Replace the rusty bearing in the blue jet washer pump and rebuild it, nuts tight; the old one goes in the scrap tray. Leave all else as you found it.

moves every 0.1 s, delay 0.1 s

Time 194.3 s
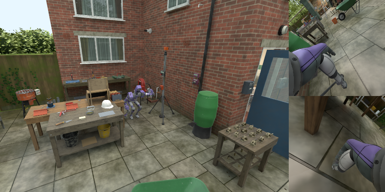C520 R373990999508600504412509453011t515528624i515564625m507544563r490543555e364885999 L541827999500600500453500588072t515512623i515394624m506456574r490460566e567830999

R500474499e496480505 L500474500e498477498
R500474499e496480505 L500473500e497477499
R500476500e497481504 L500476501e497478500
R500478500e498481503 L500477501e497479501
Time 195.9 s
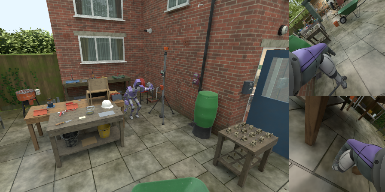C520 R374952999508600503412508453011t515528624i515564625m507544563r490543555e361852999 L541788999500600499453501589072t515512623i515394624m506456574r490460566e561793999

R499481500e499481501 L500481500e497480503
R500480500e499481502 L500481500e497480502
R500480500e499481502 L500480500e497480502
R500481500e500482501 L500481499e497481502
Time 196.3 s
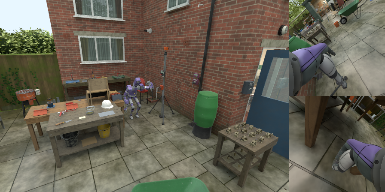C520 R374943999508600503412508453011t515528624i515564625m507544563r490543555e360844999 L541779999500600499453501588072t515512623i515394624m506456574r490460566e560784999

R500481500e500482501 L500481499e497481501
R500479500e499481502 L500480500e497480501
R500480501e499481502 L500480500e497481501
R500480500e499481501 L501481500e497481501
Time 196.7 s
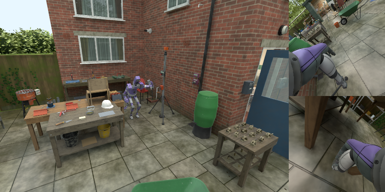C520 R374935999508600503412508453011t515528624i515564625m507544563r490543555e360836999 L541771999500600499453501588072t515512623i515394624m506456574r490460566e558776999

R500480500e499481501 L501480499e497480501
R500480500e499482501 L500481499e497481500
R500479500e499482502 L500480500e497481499
R500480500e499482502 L500480500e497482499
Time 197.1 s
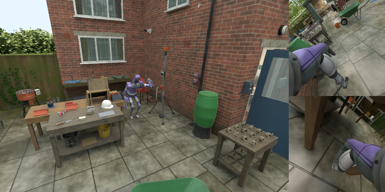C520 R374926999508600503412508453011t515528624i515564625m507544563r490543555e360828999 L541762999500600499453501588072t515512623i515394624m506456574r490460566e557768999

R500481501e499482501 L500481500e497482499
R500481501501500500500e499481501 L500481500e497482499
R499484501e500483500 L500484500e498483501
R499487501e501485499 L500488499e498486501
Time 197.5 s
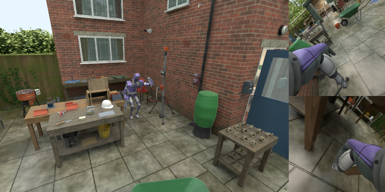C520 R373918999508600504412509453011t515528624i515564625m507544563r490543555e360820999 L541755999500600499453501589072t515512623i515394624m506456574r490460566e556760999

R500491501e500490500 L501492499501500500500
R500494500e500495500 L500495500
R500497500 L500498500
hold
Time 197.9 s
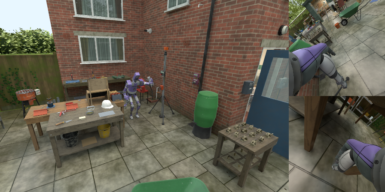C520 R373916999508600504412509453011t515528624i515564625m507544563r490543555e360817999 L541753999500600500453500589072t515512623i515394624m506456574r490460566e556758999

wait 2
B499500500
B495500500
B489500500
B483500500
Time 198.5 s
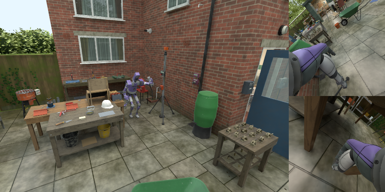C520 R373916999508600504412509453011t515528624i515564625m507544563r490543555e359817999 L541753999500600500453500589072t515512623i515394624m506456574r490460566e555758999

B477500500
B472500500
B466500500
B460500500
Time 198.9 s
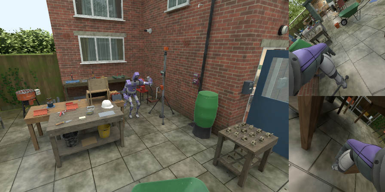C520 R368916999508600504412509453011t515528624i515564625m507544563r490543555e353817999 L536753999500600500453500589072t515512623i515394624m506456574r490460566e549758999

B455500500
B451500499
B446500499
B443500500
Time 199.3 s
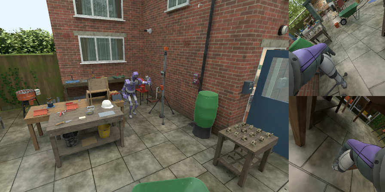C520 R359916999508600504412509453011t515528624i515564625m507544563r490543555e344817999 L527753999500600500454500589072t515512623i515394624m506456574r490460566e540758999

B438500500
B434500500
B433501500
B432501500
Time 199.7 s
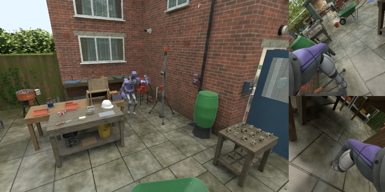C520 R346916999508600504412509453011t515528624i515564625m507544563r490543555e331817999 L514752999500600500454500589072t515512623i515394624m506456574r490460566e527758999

B429500499
B426500499
B425500500
B424500500
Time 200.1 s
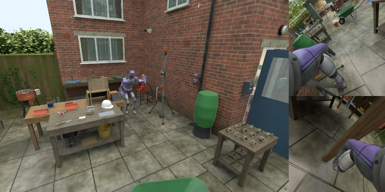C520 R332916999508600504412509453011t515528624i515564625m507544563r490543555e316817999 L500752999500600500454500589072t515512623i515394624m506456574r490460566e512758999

B425500500
Rt501512497i501490498m500501500 B425501500
B426501500
B427500499
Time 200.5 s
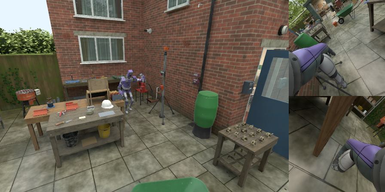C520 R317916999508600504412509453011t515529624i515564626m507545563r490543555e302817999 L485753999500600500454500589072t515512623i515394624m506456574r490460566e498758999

B432500499
B432500500
B436500500
Ri502488497 B439500500
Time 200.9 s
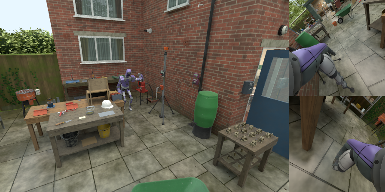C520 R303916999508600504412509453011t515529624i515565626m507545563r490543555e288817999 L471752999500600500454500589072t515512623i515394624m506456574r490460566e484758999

B443500500
B447500500
B451500499
B456501499
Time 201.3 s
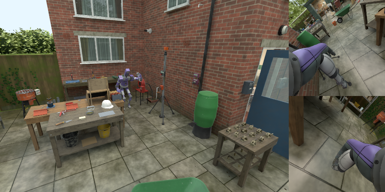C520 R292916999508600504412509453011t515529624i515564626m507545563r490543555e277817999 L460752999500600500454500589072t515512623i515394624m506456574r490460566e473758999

B461501500
B466500500
B472500500
B478500500
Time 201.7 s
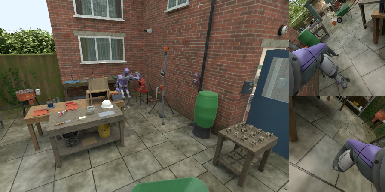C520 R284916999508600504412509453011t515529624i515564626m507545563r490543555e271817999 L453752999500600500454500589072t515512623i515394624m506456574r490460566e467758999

B484500500
B489500500
hold
hold
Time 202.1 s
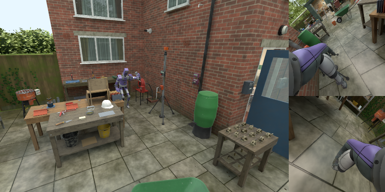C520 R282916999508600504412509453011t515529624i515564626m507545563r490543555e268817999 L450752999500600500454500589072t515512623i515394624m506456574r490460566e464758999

hold
hold
hold
hold
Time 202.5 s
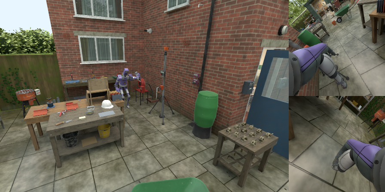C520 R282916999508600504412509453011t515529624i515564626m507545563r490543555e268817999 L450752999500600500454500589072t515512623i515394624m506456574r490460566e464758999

R501500498
R504499494500499500500
R509497488
R515495481499498500500e502506486
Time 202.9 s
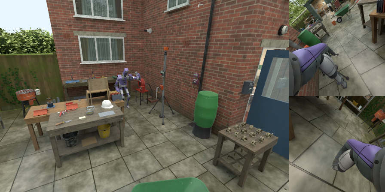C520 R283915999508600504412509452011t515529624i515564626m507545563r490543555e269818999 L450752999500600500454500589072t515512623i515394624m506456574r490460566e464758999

R520494474499496500500e501508479
R524491467499495500500e503509474
R529488462499495499500e505510470
R533484458499494499500e506510465
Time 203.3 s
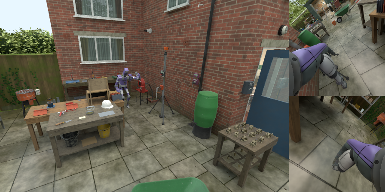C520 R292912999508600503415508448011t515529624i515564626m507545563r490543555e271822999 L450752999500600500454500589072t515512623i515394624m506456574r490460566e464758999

R537480454498492499500e506509460
R540475452498491499500e507506456
R542469450498490499500e508503452
R543465449498489499500e508500448
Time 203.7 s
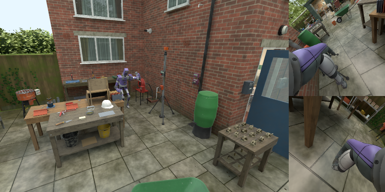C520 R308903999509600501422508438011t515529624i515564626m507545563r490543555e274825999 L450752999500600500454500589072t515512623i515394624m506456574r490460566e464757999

R544460450498488498500e508495446
R543456453498487498500e507490446
R541451456497486498500e505484444
R539447459497485498500e503479444
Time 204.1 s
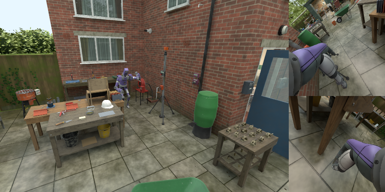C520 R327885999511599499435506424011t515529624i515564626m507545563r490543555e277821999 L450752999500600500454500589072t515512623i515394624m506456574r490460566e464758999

R535443462498484497500e500472446
R530440465498484497500e497466449
R523437469497484497500e492460452
R514438475498485496500e487456459
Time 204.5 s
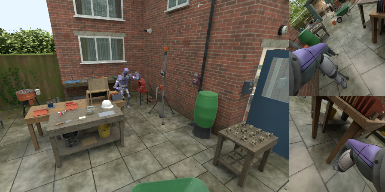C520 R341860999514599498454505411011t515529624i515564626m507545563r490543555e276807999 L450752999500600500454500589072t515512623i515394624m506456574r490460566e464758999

R506437479498487496500e481451466
R496438483498489495500e475446473
R486441487497491495500e468442482
R478447492498494496500e465445493
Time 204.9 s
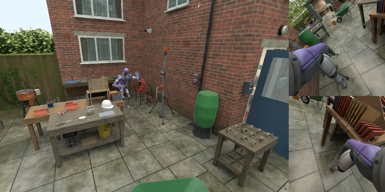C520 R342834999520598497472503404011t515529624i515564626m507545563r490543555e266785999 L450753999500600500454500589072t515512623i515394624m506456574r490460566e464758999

R474454497498497496500e467451502
R472461500498499496500e467458509
R472469503499501497500e472464512
R473473505499502497500e475468515
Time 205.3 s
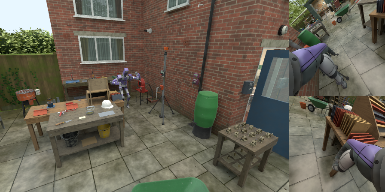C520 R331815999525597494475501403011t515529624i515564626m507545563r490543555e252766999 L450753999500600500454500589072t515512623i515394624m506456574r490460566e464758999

R475478507499502497500e478474517
R479483508499502498500e481483517
R482486507499503499500e484487515
R486491506500502499500e490489511
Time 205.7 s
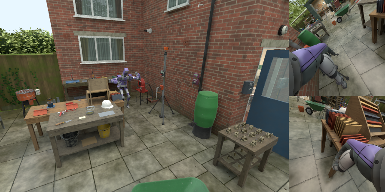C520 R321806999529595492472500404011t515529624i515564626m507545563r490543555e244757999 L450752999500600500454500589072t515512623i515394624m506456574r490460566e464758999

R490493504500502499500
R494496503
R497498502
hold
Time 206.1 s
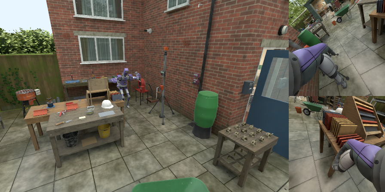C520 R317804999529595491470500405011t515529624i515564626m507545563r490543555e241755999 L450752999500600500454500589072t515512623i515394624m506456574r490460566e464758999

hold
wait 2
B500499500
B500498500
B500497500
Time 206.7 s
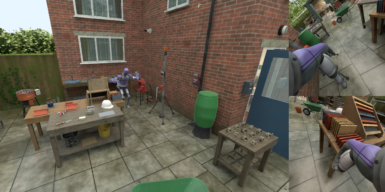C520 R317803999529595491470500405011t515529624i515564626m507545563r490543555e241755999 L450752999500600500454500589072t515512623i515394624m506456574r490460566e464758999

B500496500
B500495500
B500494500
B500493500
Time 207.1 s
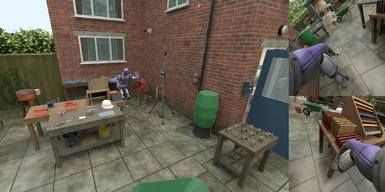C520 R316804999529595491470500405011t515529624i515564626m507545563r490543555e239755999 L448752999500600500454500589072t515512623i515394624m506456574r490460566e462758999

B500491500
B500490500
B500490500
B500489499
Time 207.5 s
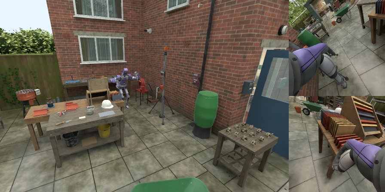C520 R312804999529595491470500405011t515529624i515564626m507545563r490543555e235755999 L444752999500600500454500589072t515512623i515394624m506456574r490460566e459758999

B500488499
B499487500
B499486500
B500485500
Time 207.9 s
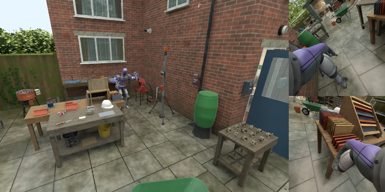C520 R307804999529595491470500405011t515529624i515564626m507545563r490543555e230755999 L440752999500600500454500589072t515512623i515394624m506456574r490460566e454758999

B500484500
B500483500
B499482499
B499481499
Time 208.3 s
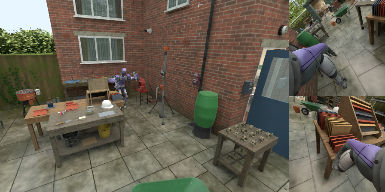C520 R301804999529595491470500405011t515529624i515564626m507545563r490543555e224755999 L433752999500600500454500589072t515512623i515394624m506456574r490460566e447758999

Rt501510497i502488496 B500480500
B500479500
B500478500
B499477499
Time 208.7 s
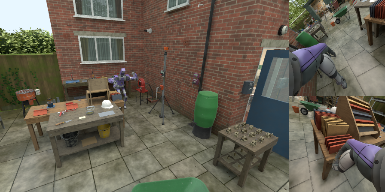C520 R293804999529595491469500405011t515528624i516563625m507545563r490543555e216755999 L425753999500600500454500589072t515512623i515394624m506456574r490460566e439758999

B499476499
B499476500
B500475500
B500474500
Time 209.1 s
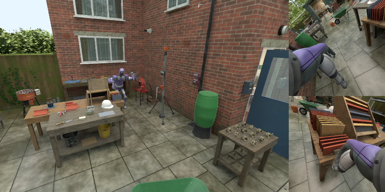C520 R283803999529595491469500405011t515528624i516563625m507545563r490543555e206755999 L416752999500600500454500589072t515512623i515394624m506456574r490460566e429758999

B500473499
B499472499
B499472499
B499471500
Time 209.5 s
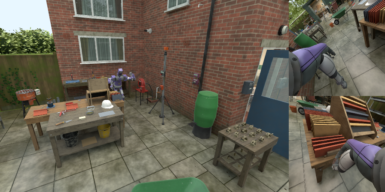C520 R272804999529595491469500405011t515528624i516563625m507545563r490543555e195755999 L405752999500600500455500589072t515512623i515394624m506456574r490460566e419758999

B499470500
B500470500
B500469499
B499468499
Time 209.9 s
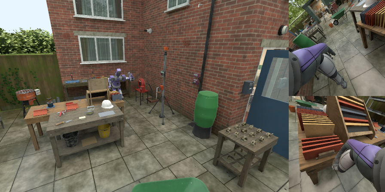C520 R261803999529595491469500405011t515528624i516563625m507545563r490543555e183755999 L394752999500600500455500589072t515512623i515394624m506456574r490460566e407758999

Rt502512497i501490497 B499467499
B499466500
B499466500
B499465499
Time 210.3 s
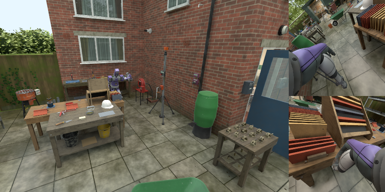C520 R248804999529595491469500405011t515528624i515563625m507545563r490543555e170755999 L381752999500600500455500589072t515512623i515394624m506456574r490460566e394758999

B499464499
B500465499
B500464500
B499463499
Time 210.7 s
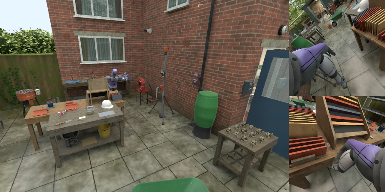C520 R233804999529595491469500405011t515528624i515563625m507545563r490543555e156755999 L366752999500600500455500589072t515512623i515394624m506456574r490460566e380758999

B499462499
B499462499
B499462500
B499461500
